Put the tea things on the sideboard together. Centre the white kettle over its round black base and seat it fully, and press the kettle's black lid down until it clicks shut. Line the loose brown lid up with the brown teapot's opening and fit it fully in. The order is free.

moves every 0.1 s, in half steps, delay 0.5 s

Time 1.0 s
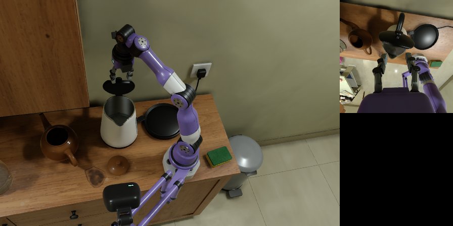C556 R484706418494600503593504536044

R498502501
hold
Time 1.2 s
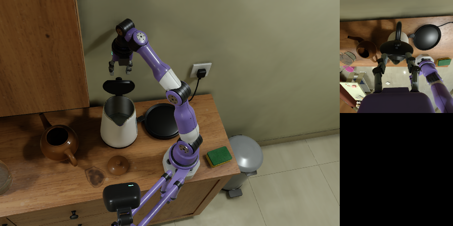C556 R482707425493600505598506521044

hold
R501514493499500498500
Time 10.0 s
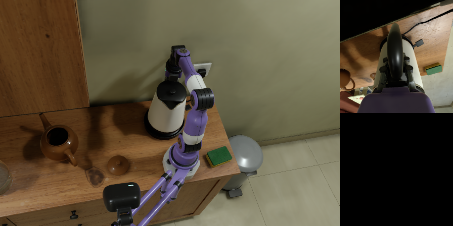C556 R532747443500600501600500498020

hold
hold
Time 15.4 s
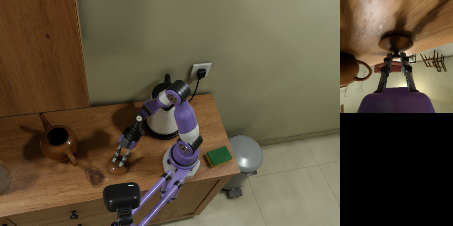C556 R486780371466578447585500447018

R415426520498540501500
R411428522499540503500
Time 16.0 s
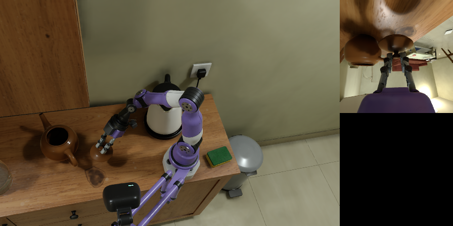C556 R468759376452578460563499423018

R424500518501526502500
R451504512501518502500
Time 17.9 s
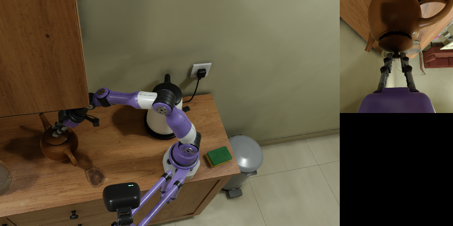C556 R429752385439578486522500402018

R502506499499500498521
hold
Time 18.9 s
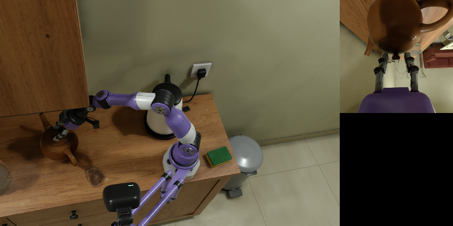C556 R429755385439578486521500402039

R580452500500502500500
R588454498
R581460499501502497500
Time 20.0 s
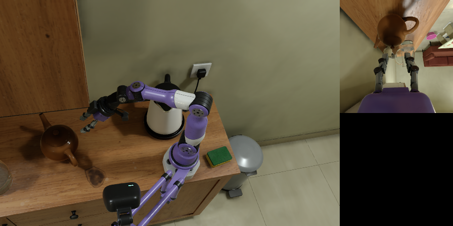C556 R456736385438577488520500402039

hold
hold
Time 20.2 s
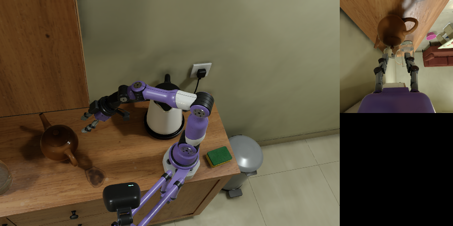C556 R456736385438578488520500402039

hold
hold
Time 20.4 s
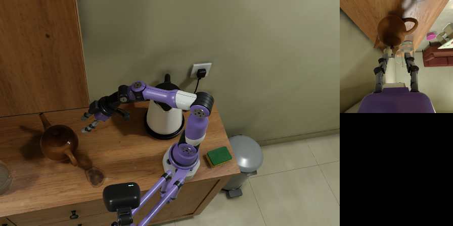C556 R456736385438578488520500402039

hold
hold
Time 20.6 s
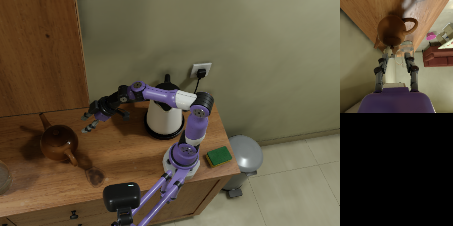C556 R456736385438578488520500402039

hold
hold
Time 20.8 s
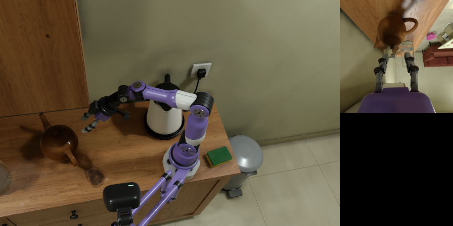C556 R456736385439578488520500402039

done
